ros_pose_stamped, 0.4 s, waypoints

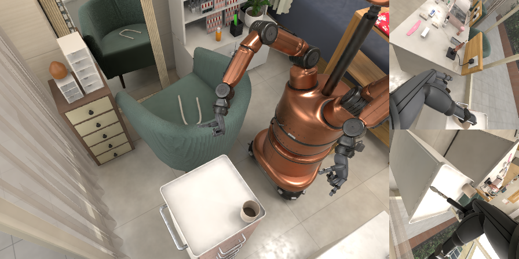R 669 -37 939, 93 10 -34, -25 87 -43, 50, tips 14 -26 96, 19 38 45, 4 37 42, -10 36 44. L 438 387 1049, 98 4 -20, 17 -71 68, 61, tips 13 11 103, 13 -89 104, 5 -36 62, -8 -34 56. Camera 1000 491 1971, -25 -49 -84, -87 49 -3
right_pose: {position: {x: 0.6690, y: -0.0371, z: 0.9392}, orientation: {x: -0.235, y: 0.785, z: -0.106, w: 0.564}}
right_gripper: {position: 0.0501}
right_thumb: {thumb_x: 0.0140, thumb_y: -0.0255, thumb_z: 0.0962}
right_index: {index_x: 0.0188, index_y: 0.0378, index_z: 0.0445}
right_middle: {middle_x: 0.0042, middle_y: 0.0366, middle_z: 0.0420}
right_ring: {ring_x: -0.0101, ring_y: 0.0362, ring_z: 0.0436}
left_pose: {position: {x: 0.4376, y: 0.3872, z: 1.0491}, orientation: {x: 0.713, y: 0.306, z: 0.589, w: 0.226}}
left_gripper: {position: 0.0609}
left_thumb: {thumb_x: 0.0130, thumb_y: 0.0106, thumb_z: 0.1031}
left_index: {index_x: 0.0127, index_y: -0.0894, index_z: 0.1036}
left_middle: {middle_x: 0.0048, middle_y: -0.0364, middle_z: 0.0623}
left_ring: {ring_x: -0.0084, ring_y: -0.0340, ring_z: 0.0555}

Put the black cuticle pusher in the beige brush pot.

right_pose: {position: {x: 0.6849, y: 0.0617, z: 0.9533}, orientation: {x: -0.196, y: 0.772, z: -0.072, w: 0.600}}
right_gripper: {position: 0.0502}
right_thumb: {thumb_x: 0.0148, thumb_y: -0.0254, thumb_z: 0.0962}
right_index: {index_x: 0.0189, index_y: 0.0389, index_z: 0.0439}
right_middle: {middle_x: 0.0042, middle_y: 0.0380, middle_z: 0.0420}
right_ring: {ring_x: -0.0102, ring_y: 0.0372, ring_z: 0.0431}
left_pose: {position: {x: 0.4376, y: 0.3871, z: 1.0491}, orientation: {x: 0.713, y: 0.306, z: 0.589, w: 0.226}}
left_gripper: {position: 0.0610}
left_thumb: {thumb_x: 0.0130, thumb_y: 0.0109, thumb_z: 0.1036}
left_index: {index_x: 0.0127, index_y: -0.0894, index_z: 0.1037}
left_middle: {middle_x: 0.0047, middle_y: -0.0365, middle_z: 0.0623}
left_ring: {ring_x: -0.0084, ring_y: -0.0340, ring_z: 0.0556}
